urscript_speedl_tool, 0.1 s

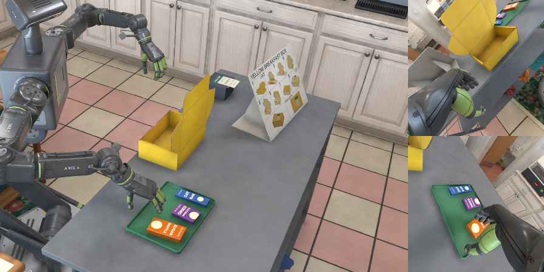R -103 1041 1061, 0 100 1, 99 0 14, 69, tips 15 5 125, 21 89 126, 4 89 126, -12 89 122, -28 91 109. L -150 954 1769, -1 100 -1, -76 0 65, 52, tips 15 -13 124, 21 -80 126, 4 -80 125, -12 -81 121, -27 -83 110. Base. Camera 1946, 5 58 81, 100 -8 0

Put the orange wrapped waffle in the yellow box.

speedl(in_tool([-0.033, 0.040, -0.004, 0.02, 0.04, -0.74]), a=5) # right
rq_move(72) # right
set_thumb([0.000, 0.000, 0.000]) # right
set_index([0.000, 0.000, 0.000]) # right
set_middle([0.000, 0.000, 0.000]) # right
set_ring([0.000, 0.000, 0.000]) # right
set_little([0.000, 0.000, 0.000]) # right
speedl(in_tool([0.000, 0.000, 0.000, 0.00, 0.00, 0.00]), a=5) # left
rq_move(117) # left
set_thumb([0.000, 0.000, 0.000]) # left
set_index([0.000, 0.000, 0.000]) # left
set_middle([0.000, 0.000, 0.000]) # left
set_ring([0.000, 0.000, 0.000]) # left
set_little([0.000, 0.000, 0.000]) # left
set_base([0.000, 0.000, 0.00])
